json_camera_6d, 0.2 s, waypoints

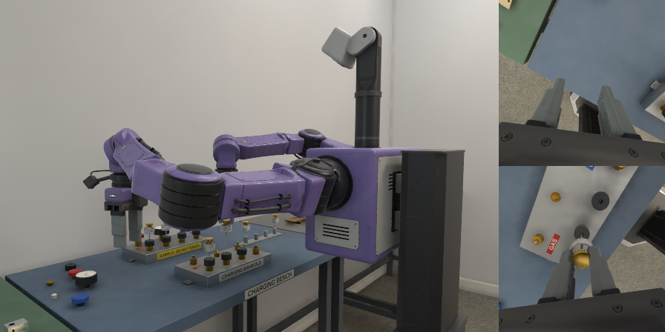R -69 160 1117, 0 100 7, 100 0 -3, 23. L -280 168 851, 0 100 7, 32 -7 95, 45. Base. Camera 405, 0 -100 -6
{"right": {"position": [-0.069, 0.160, 1.117], "rotation": [0.033, -0.068, 0.997, 0.999, 0.003, -0.033], "gripper": 0.023}, "left": {"position": [-0.280, 0.168, 0.851], "rotation": [-0.949, -0.022, 0.315, 0.315, -0.067, 0.947], "gripper": 0.045}, "base": [0.000, 0.000, 0.000]}

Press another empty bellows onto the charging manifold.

{"right": {"position": [-0.070, 0.166, 1.117], "rotation": [0.032, -0.065, 0.997, 0.999, 0.006, -0.032], "gripper": 0.000}, "left": {"position": [-0.280, 0.168, 0.852], "rotation": [-0.949, -0.022, 0.315, 0.315, -0.067, 0.947], "gripper": 0.045}, "base": [0.000, 0.000, 0.000]}
